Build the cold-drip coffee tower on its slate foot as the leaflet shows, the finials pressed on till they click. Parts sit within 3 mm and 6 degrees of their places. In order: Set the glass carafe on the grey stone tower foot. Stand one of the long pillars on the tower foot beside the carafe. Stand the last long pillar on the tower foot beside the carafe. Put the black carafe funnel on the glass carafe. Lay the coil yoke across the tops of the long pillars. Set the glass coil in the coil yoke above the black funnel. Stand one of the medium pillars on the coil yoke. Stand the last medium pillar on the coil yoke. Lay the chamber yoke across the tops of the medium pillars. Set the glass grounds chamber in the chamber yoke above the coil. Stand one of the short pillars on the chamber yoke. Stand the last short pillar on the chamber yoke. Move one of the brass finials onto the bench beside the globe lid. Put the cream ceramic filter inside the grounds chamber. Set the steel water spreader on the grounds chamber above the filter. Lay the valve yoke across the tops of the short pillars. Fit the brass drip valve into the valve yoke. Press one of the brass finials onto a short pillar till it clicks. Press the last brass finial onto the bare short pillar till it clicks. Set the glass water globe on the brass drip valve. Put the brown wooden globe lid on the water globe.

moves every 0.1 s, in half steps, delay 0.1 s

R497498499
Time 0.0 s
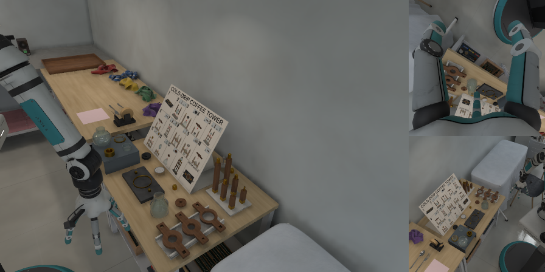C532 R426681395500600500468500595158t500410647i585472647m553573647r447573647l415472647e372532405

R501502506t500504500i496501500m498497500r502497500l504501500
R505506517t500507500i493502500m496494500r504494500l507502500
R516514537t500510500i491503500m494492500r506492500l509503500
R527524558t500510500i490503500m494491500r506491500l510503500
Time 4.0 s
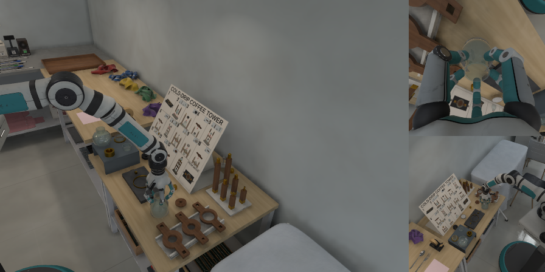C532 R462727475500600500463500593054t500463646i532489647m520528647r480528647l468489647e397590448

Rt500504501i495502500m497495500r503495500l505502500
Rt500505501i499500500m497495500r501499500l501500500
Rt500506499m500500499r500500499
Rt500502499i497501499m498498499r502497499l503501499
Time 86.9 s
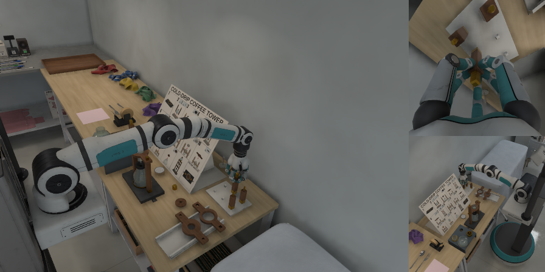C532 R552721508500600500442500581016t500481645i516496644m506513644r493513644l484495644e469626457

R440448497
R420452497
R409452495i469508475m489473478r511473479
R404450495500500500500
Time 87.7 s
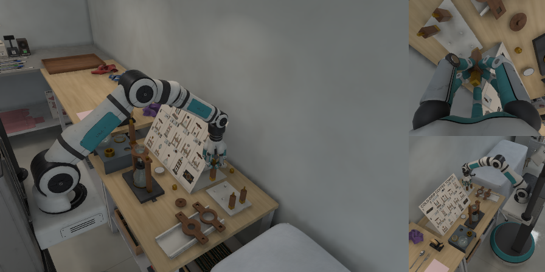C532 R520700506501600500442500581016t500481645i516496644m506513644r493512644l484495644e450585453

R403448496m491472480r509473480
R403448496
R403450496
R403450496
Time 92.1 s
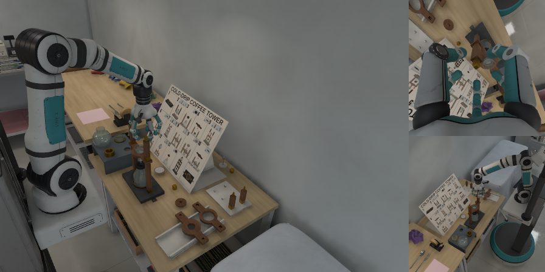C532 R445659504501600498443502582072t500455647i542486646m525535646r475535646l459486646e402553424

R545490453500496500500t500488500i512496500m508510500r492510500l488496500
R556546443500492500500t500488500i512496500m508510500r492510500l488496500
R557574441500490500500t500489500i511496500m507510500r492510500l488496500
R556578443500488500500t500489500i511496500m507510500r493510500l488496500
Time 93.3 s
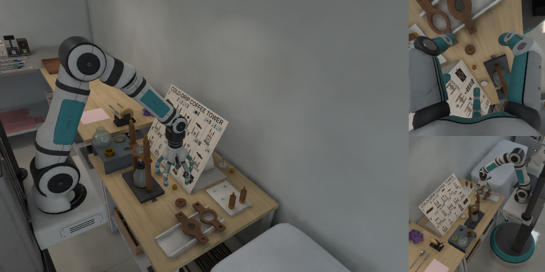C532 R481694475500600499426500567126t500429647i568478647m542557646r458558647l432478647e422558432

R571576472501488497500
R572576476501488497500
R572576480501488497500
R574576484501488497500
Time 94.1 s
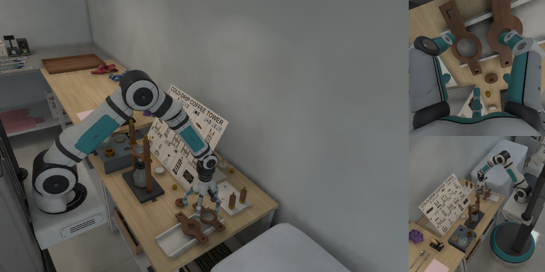C532 R513728467499600500415499553126t500429647i568478647m542557646r458558647l432478647e455582440

R531544491
R512528497
R502512499
hold
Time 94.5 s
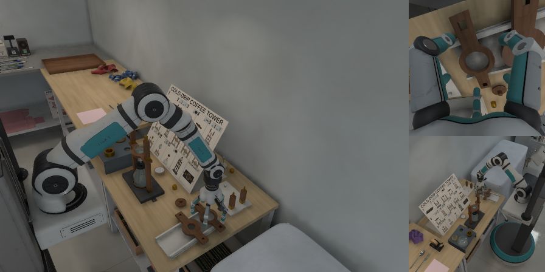C532 R519737465500600500414500552126t500429647i568478647m542557646r458558647l432478647e463592441

hold
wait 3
R498498501
hold
hold
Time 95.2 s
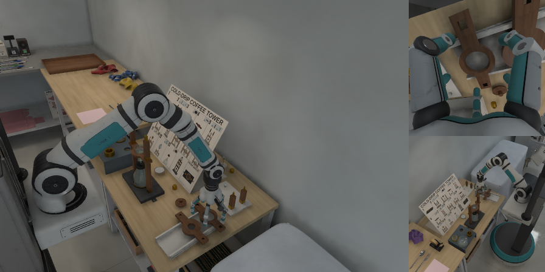C532 R519737466500600500415500552126t500429647i568478647m542557646r458558647l432478647e463592441

hold
Rt500500502i486504500m491488500r499502501l514504500
Rt500494501i484505501m490486501r496506500l516505501
Rt500494500i485505500m491487500r496506499l515505500
Rt500491499r495507499
Rt500492499r496506499
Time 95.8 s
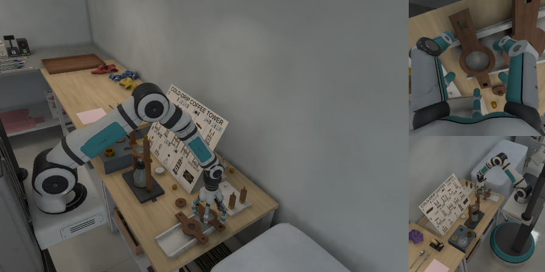C532 R519737466500600500415500552123t500425648i554482647m533546647r455562647l446482647e463592441

Rt500493500
Rt500494500r497504500
Rt500493499r497504500
Rt500492498r497504500
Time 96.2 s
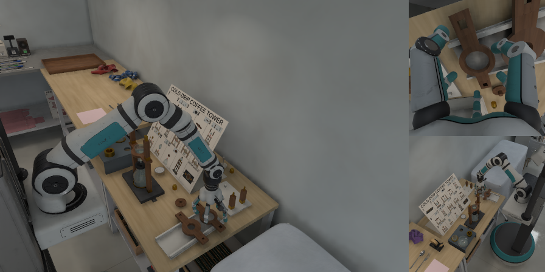C532 R519737466500600500415500552132t500415647i551484647m532543647r451568646l449484647e463592441

Rt500492498r497504499
Rt500492498r496505499
Rt500493497r496505498
Rt500495498r498503499
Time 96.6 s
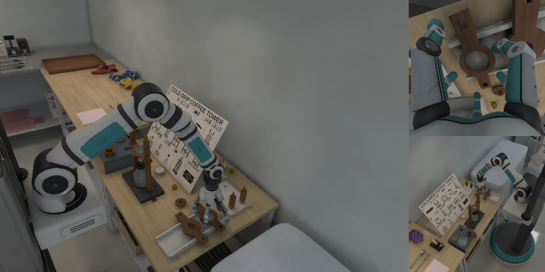C532 R519737466500600500415500552143t500405645i551484647m532543647r447574645l449484647e463592441

R499508498t500495498r498502499
R497516499
R497522499t500499499
R499522498
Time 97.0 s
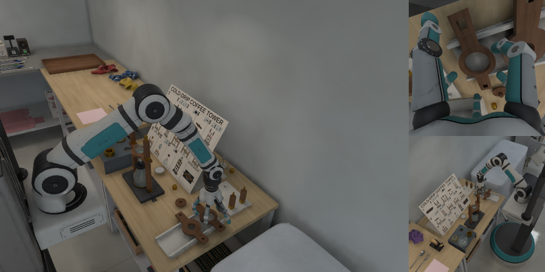C532 R519738466500600500415500552151t500399642i551484647m532543647r444577644l449484647e464594441

R499520498t500501500
R499516498
R499508498
hold
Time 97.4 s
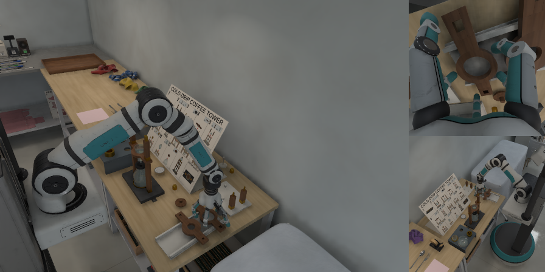C532 R519743466500600500415500552151t500399642i551484647m532543647r443578644l449484647e465597442

hold
Ri493502500m496495500l507502500
hold
Ri493502500m496495500l507502500
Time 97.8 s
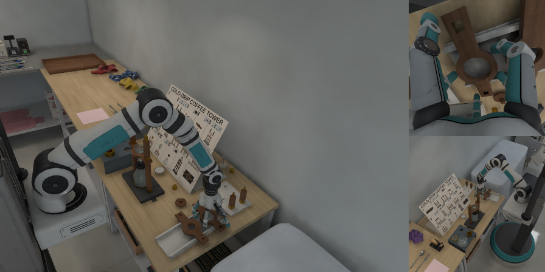C532 R519743466500600500415500552149t500400642i548484647m530541647r443578644l452484647e465597442

Ri494502500m496495500l506502500
Ri493502499m496495500l507502499
Ri492502499m496494500l508502499
Ri491503498m496493499l509502498
Rt500499500m495492498
hold
Rm496492498
hold
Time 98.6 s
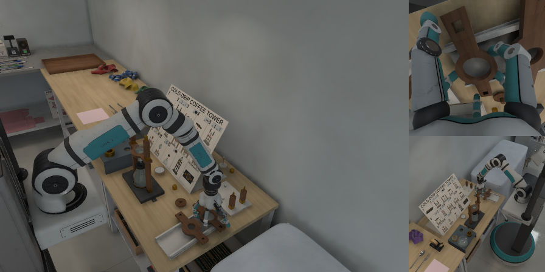C532 R519743466500600500415500552147t500398642i544485647m527537647r443578644l453484647e465597442

hold
R499486498
R498468501
R497440503
R492416508
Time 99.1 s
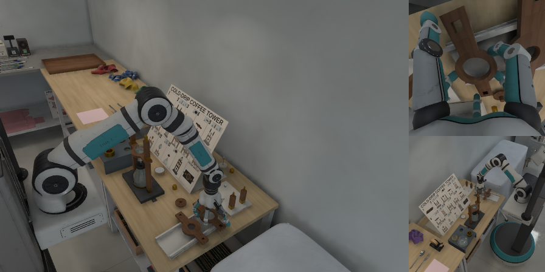C532 R519741466500600500415500552147t500398642i544485647m527537647r443578644l453484647e464595442

R486400519
R479398533
R472404547
R463412557501502502500
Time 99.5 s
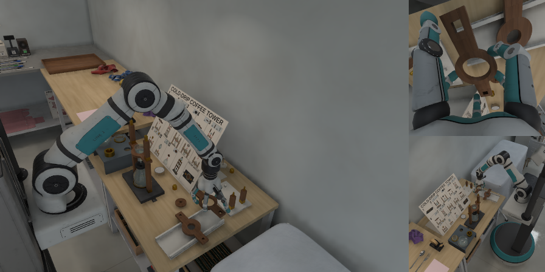C532 R516721470500600500415500552147t500398642i544485647m527537647r443578644l453484647e455582440

R458420566
R455428573500502500500
R452434577500502500500
R450436576501504502500
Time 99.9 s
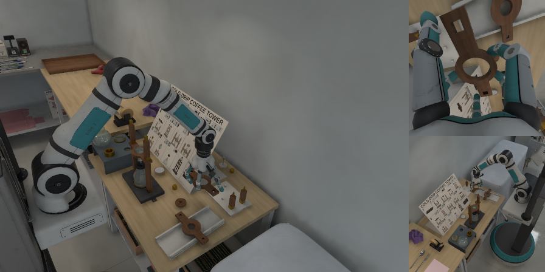C532 R507704484500600500415500553147t500398642i544485647m527537647r443578644l453484647e443573442

R446434573
R443432570
R436432564500502500500
R433432557
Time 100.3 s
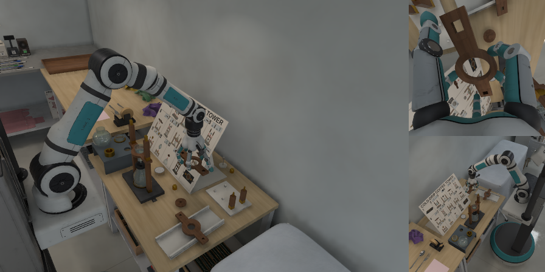C532 R496690500500600500416500555147t500398642i544485647m527537647r443578644l453484647e433568445

R427432548501502502500
R422432542501502502500
R419432534501502502500
R417432529501502502500
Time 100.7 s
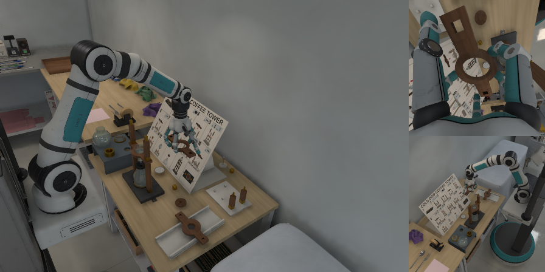C532 R480676511500600500417500556147t500398642i544485647m527537647r443578644l453484647e423563444

R412434522501504502500
R409434515
R409434510500502500500
R408436509
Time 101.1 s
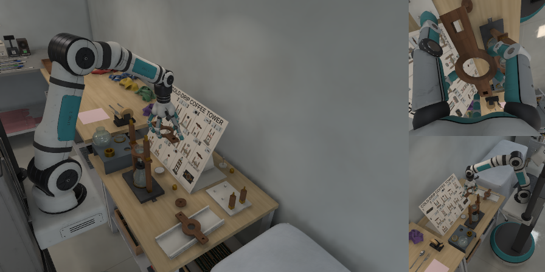C532 R461662517500600500418500558147t500398642i544485647m527537647r443578644l453484647e412558438

R405440508501502502500
R407450507
R420490506
R440532506
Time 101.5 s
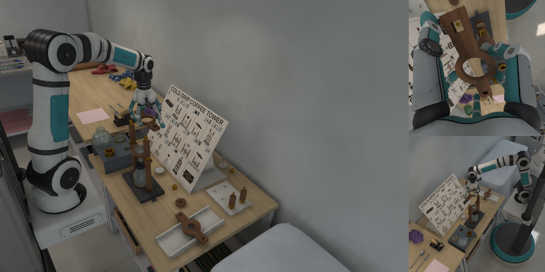C532 R441650519500600500419500559147t500398642i544485647m527537647r443578644l453484647e403554430

R467544503
R489534500
R498516496
R500504496
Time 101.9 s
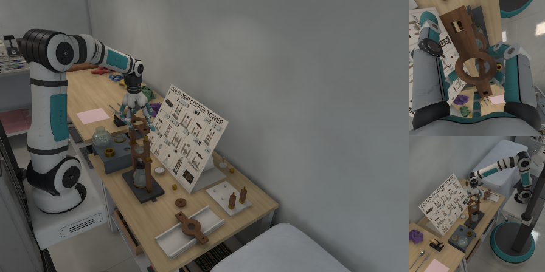C532 R433657520500600500419500559147t500398642i544485647m527537647r443578644l453484647e402554431

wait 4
R501498497
hold
R500498496
hold
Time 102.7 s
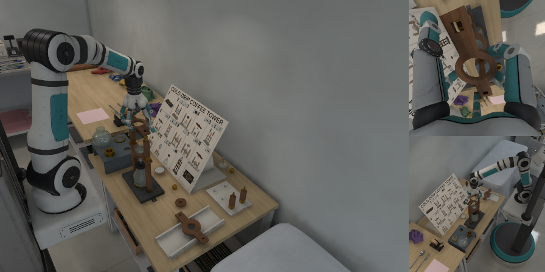C532 R433658520500600500419500559147t500398642i544485647m527537647r443578644l453484647e402554431

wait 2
R501506497
R502514499501500497500
R502518499
R501518497
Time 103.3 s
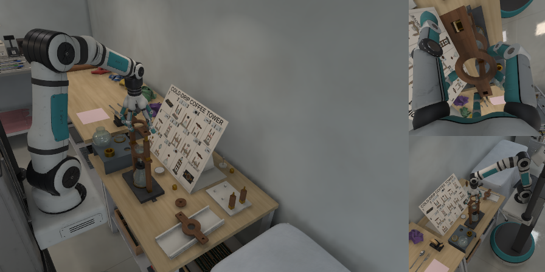C532 R433659520500600500419500559147t500398642i544485647m527537647r443578644l453484647e402554432

R500524496
R500526496
R499524498
R499518498
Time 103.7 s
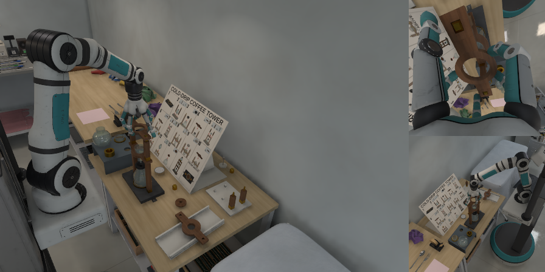C532 R433665520501600500419500559147t500398642i544485647m527537647r443578644l453484647e403555434

hold
hold
R500498496
hold
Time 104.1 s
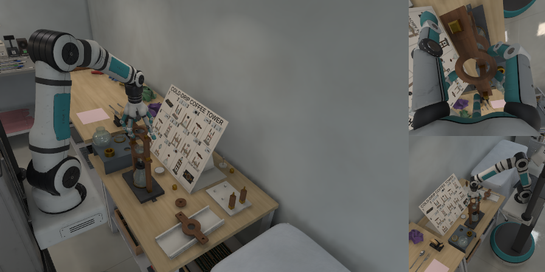C532 R433667520501600500419500559147t500398642i544485647m527537647r443578644l453484647e403555435

Ri508497501m505507501l492497501
Ri509497501l491497501
Rm505507501
Ri508498500m505507500l493498500
Ri506499499l495499499
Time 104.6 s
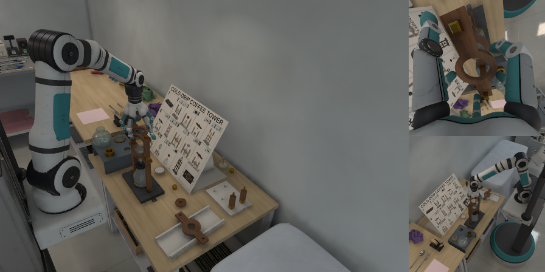C532 R433667520501600500419500559151t500398642i551483648m531543648r443578644l446482648e403555435

Rt500501500i506499499m504505499
hold
Rt500501500l500500499
hold
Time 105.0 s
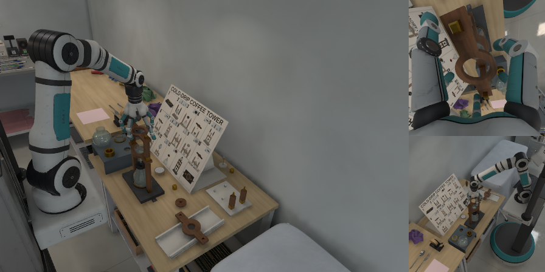C532 R433667520501600500419500559155t500399642i557481647m535549647r443578644l442481647e403555435

hold
R499488498t500501501
R499476498
R498460496t500501500
R498450496
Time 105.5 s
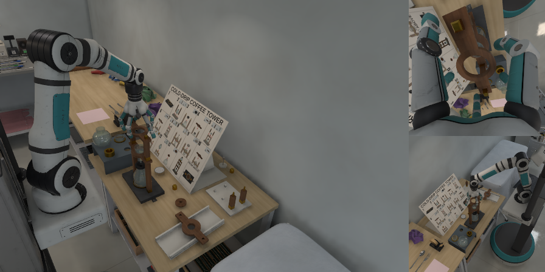C532 R433664520501600500419500559155t500400643i558481647m536549647r443578644l442481647e403555434

R499454498
R501468497
R501484497
hold
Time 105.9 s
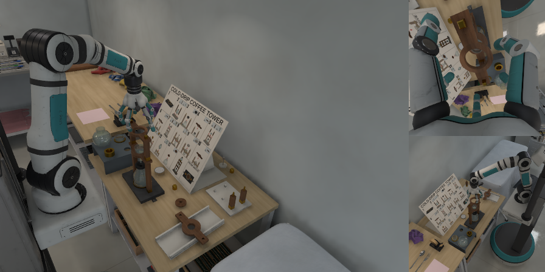C532 R433656520501600501419500559155t500401642i558481647m536549647r443578644l442481647e402554431

hold
R499486498t500512504i499501500m499499500r505494503l502501500
R495474504t500516504i495502500m497496500r507491503l505502500
R482468525t500517504i492503500m495493500r509489503l508503500
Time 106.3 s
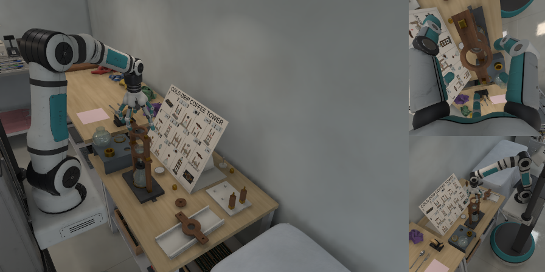C532 R433654520501600501419500559149t500407645i558481647m536549647r445575645l443481647e401554430

R469472546t500513501i490503500m494491500r508490501l510503500
R457494568t500511500i489503500m493491500r507491500l511504500
R449518580t500511500i489503500m494491500r506491500l510503500
R445530586t500511500i495502500m497496500r506491500l505502500
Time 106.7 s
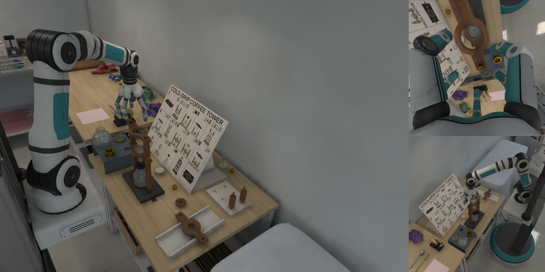C532 R426651532501600500419501559118t500425647i547485647m529540647r455562647l454485647e401555436

R445530584t500511500i496502500m497496500r506491500l504501500
R445530584t500512500r506491500
R446530584t500512500r506491500
R446530584501500502500t500511500i499500500r507491500
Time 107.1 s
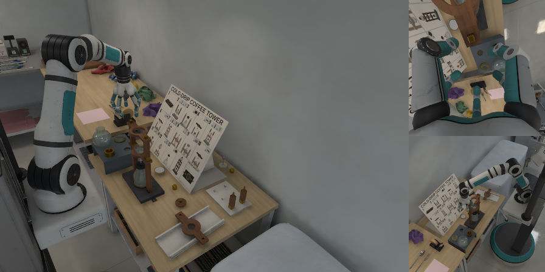C532 R414658551501600500419501559097t500439647i542487647m526535647r462552647l458486647e401562452

R446530584t500511500r507491500
R445532584t500511500r507491500
R446534582t500507500r507491500
R449544578t500505500r503496500
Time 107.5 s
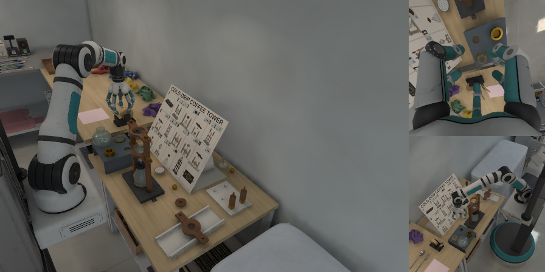C532 R402665569500600499419501559079t500452647i541487647m525535647r470542647l459486647e398573469

R452554572t500504500r503496500
R458568564t500503499i496501499m498498499r502497499l503501499
R464580554t500507498i490503497m494492497r506491497l510503497
R473590540t500501500i500500499m500501500r502498500l499500500
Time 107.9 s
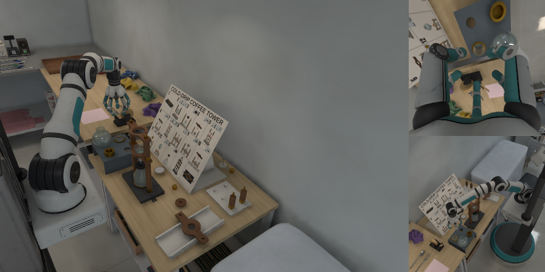C532 R392679585500600499419501559071t500457646i540487647m524534647r474536647l460487646e394590484

R481596528i503499501l497499501
R489602515
R494604507i503499501
R498596501t500499500
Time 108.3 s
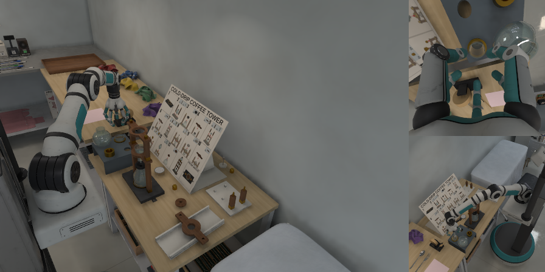C532 R388700591500600499419501559069t500458647i540487647m524535647r475535647l459487647e392606492

R498584496m501500500
R498558496
R498534496
R499514498
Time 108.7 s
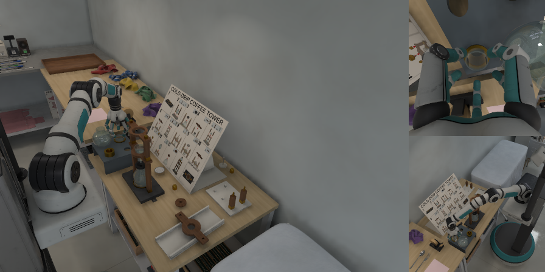C532 R388716591500600500419500559070t500457647i541487647m525535647r475535647l459487647e391615496

hold
hold
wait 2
R500502496
R500510496
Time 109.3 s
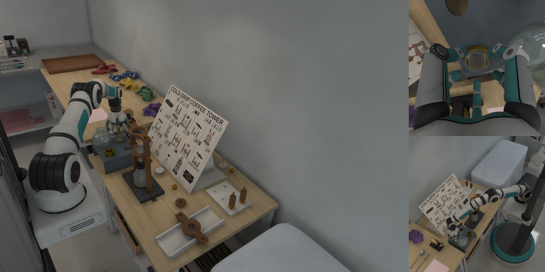C532 R388718591500600500419500559070t500457647i541487647m525535647r475535647l459487647e391616496

R500522496
R501528497
R501524497
R500516496
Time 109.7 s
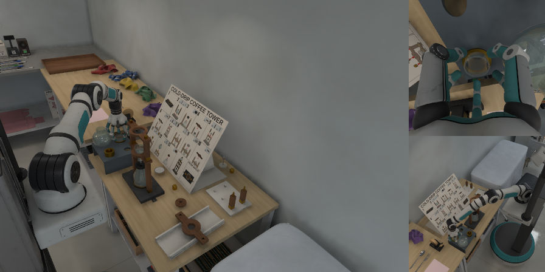C532 R388722591500600500419500559070t500457647i541487647m525535647r475535647l459487647e391619497

R498506496
hold
hold
hold
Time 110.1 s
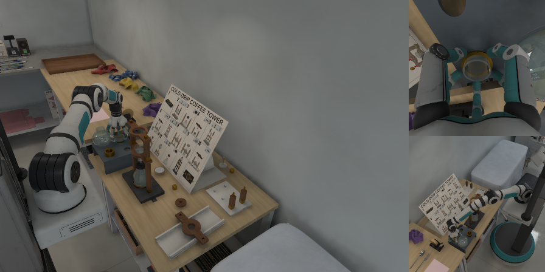C532 R388725591500600500419500559070t500457647i541487647m525535647r475535647l459487647e391620497

Rt500504500i496501500m498497500r502497500l503501500
Rt500505500i495502500m497496500r503495500l505502500
Rt500505500m497496500
Rt500505500i495502500m497496500r503495500l505502500
Rt500505500i495501500m497496500r503495500l505502500
Rt500505500i495501500m497496500r503496500l505502500
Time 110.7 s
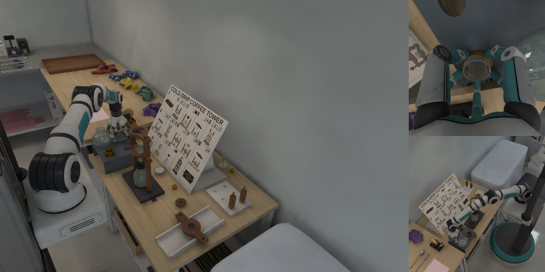C532 R388725591500600500419500559059t500463647i536489647m522531647r478530647l464488647e391620497

Rt500505500i495501500m497496500r503496500l505501500
Rt500502500i495502500m497496500r503496500l505501500
Rt500503499i496501499m497497499r503496499l504501499
Rt500509497i487504495m492489495r508489495l513504495
Rt500515493i479507490m487483490r513483490l521507490
Rt500517492i477508488m486481488r514480488l523507488
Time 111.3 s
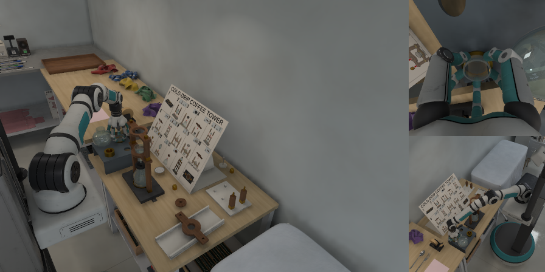C532 R388725591500600500419500559050t500467647i532490647m519527647r481526647l468490647e391620497

R500490496m487481489r514481489l522507489
R500478496t500516493i478507489
R499462498
R499450498
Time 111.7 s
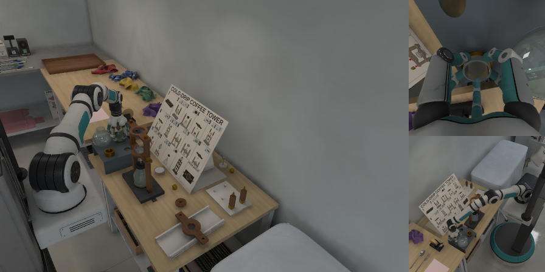C532 R388724591500600500419500559048t500468646i531490646m519526646r481525647l469491646e391619497

R499444498
R499442498
R500444496
R500444496
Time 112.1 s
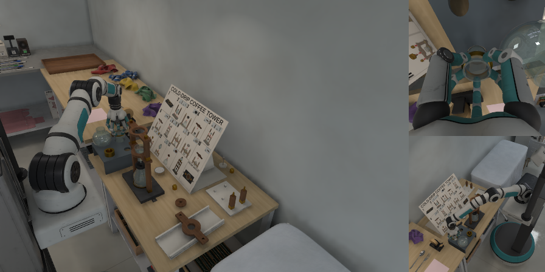C532 R388713591500600500419500559048t500468646i531490646m519526646r481525647l469491646e391613495

R501438497
R502428495
R511414491
R523402484
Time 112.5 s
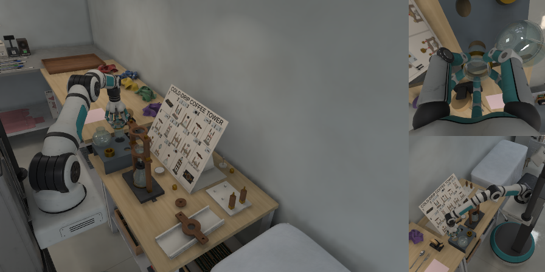C532 R388700591500600500419500559048t500468646i531490646m519526646r481525647l469491646e392606493

R538400477500502500500
R553408471500506500500
R565420464500508500500
R575432457500510500500
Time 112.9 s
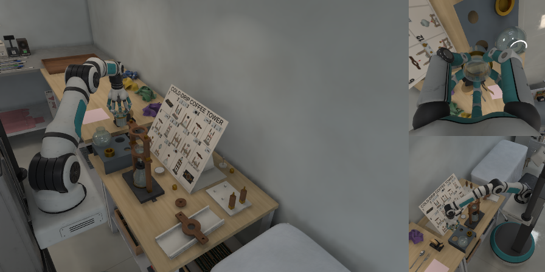C532 R396680587500600500420500560048t500468646i531490646m519526646r482525647l469491646e395594487

R579440451500510500500
R579444447500510500500i478508490m488481490r513481489l522505490
R577444441500512500500
R572444435497512499500
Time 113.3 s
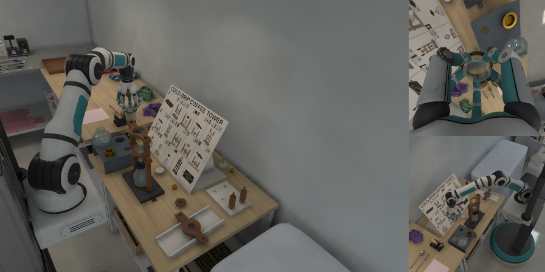C532 R413667578500600501425499566048t500468646i531490646m519526646r481525646l469490646e402582477

R563444428497510499500
R554444423500510500500
R543442417500510500500
R533442410500510500500
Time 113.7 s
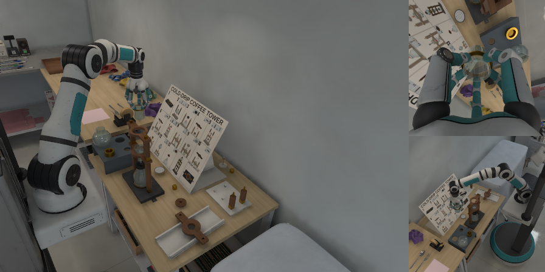C532 R427656563500600501431499572048t500468646i531490646m519526646r481525646l469490646e406571465

R520444404499510498500
R511446402497512499500
R505448400498512501500
R503448401500510500500
